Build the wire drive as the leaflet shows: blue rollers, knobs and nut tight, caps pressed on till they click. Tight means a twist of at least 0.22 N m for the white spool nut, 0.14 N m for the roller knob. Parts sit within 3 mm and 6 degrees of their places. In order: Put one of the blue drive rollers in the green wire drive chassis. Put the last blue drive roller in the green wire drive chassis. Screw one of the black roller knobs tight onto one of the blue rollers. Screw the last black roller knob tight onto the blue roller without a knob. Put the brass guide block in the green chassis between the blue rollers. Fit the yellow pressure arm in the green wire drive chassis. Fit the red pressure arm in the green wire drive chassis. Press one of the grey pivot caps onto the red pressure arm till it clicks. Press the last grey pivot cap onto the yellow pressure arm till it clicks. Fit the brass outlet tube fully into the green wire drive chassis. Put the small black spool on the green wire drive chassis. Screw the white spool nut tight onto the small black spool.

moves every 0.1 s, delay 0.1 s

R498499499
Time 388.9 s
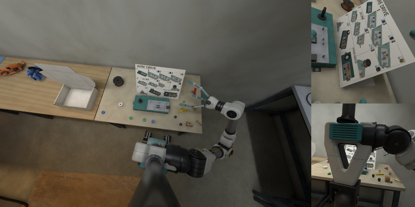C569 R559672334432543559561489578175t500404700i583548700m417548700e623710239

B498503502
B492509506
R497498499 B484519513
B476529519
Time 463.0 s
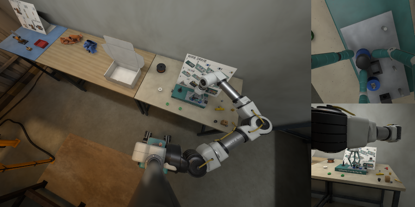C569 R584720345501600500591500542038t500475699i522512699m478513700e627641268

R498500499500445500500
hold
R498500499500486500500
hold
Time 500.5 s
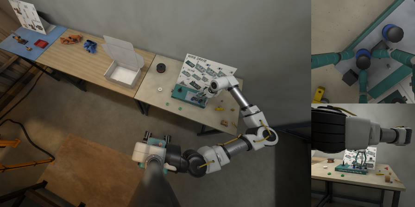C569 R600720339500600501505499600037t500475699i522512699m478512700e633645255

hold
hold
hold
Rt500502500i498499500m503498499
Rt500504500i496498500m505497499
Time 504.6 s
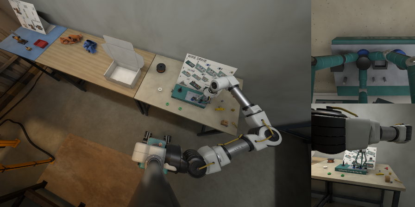C569 R600719338499600500439499579020t500484698i514508699m485508699e633641255

Rt500511496i482494493m517490493
R498499500500499500500t500504499i494498498m506497498
Rt500499500i501500500m499500500
R498500500500495500500t500499500i501501500m499500500
R498500499500477500500t500499500i501501500m499501500
R498500499500455500500t500498500i501501500m498501500e500502501
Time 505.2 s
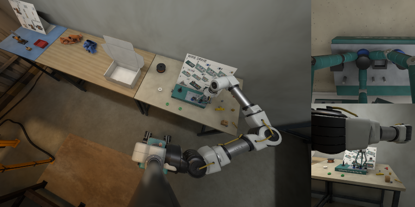C569 R600719338499600500437499578025t500482699i516509699m483509699e633641255

R498500499500437500500t500495500i505503500m495503500
R498500499500428499500t500494500
R498500499500424499500
R499500499500423500500t500498501
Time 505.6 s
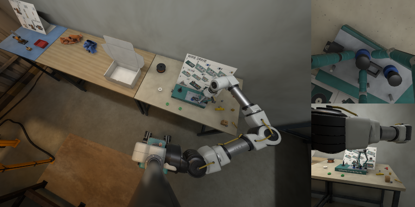C569 R600720339499600500403500526036t500476699i521512699m478512700e633642255

R499499499500423500500e500504502
R498500499500423500500
R498500499500423500500
R498500499500422500500
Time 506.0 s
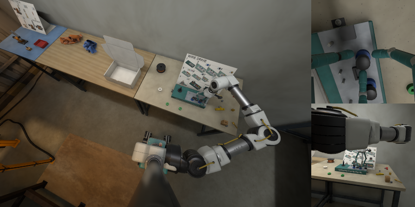C569 R600720338500600499415499448037t500475700i521512699m478512700e633642255

R498499499500422500500e500503501
R498500499500422500500
R498499499500423500500
R498500499500423500500
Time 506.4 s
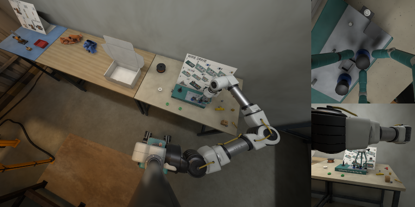C569 R600720339500600499481499402037t500475700i521512699m478512700e633643256

R498500499500423500500
R498500499500423500500e501505499
R498500499500423500500
R498500499500422500500
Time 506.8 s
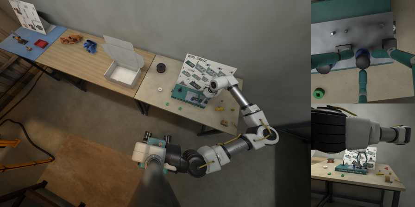C569 R600720338501600499558499418037t500475700i521512699m478512700e633644256

R499499499500422500500e501502498
R499499499500422500500
R499499499500423500500
R498500499500423500500
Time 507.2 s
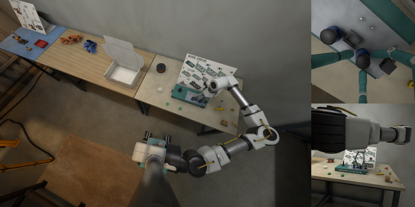C569 R600720338501600500599499487037t500475700i521512699m478512700e633643256

R498500499500423500500
R498500499500426500500e501505499
R498500499500445500500
hold
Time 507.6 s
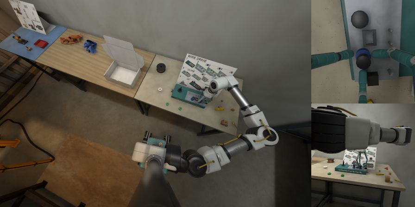C569 R600720338501600501579499562037t500475700i521512699m478512700e633644255

R498500499500486500500
R498500499
hold
hold
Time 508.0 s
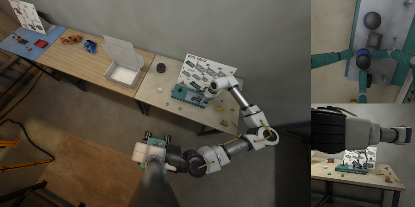C569 R600720338500600501565499576037t500475700i521512699m478512700e633644255

Rt500503500i498499500m503499500
Rt500506500i496498500m505498500
R498500499500501500500t500506500i496498500
Rt500506500i496498500m504497500
Rt500506500i496498500m504497500
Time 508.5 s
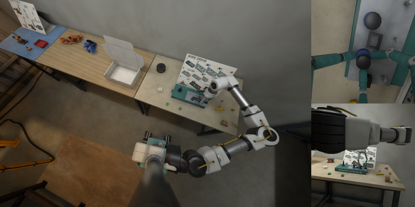C569 R600720338500600501565499576028t500480700i518510699m482510700e633644255

R498500499500505500500t500501500i496498500m504497500
R499500499500524500500t500504499i496497499m504498499
R499500500500546500500t500511496i488493495m513493495
R498500499500564500500t500518493i480489491m520488491e499500503
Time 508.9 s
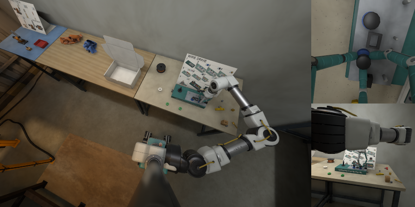C569 R600720338500600501570499571023t500483700i516509700m485509700e633644255

R498499500500574500500t500519492i477488490m521486490
R498499500500578500500
R499499500500580500500t500518494i477489491m520486491
R499499499500580500500
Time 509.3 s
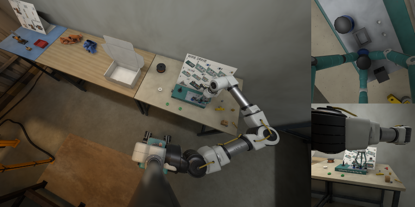C569 R600720338501600500600499509020t500484699i515508699m486508699e633643255

R499499499500580499500e500499500
R499499499500580499500
R499499499500581499500
R499499499500581500500
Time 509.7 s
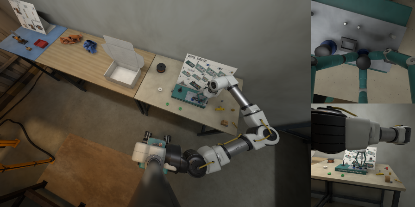C569 R600720338501600499573499431020t500484699i515508699m486508699e633643256

R499499499501577500500
R499499498500557500500
R499499498500534500500
hold
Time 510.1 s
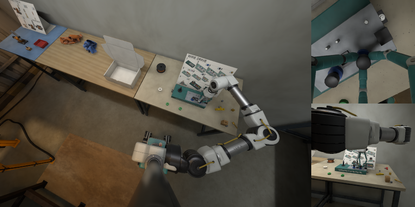C569 R600720338500600500501500400020t500484699i515508699m486508699e633643256

hold
hold
hold
R499499498500508499500t500521492i474487488m525485488
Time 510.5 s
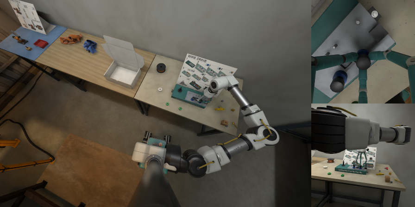C569 R600720338500600499488499401020t500484699i515508699m486508699e633643256

R499499498500515499500t500528489i465482483m534480483e500499500
R499499498500522500500t500529488i464481482m535479482
R499499498500524500500t500529488m535479481
R499499498500526500500
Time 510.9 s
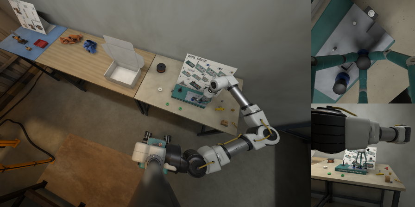C569 R600720338500600500476500403019t500485699i515508699m486508699e633643255

R499499498500526500500m534478481
R499499498500526500500i463482481
R499499498500526500500
R499499497500527500500i461484481m532475482
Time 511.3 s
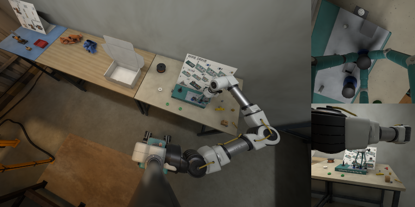C569 R600720338500600500451500413019t500485698i516507699m488509698e633643255

R499498497500526500500
R499498497500522500500i460486481m530473482
R499498497499516500500i459488481m529472482
R499498497499512500500
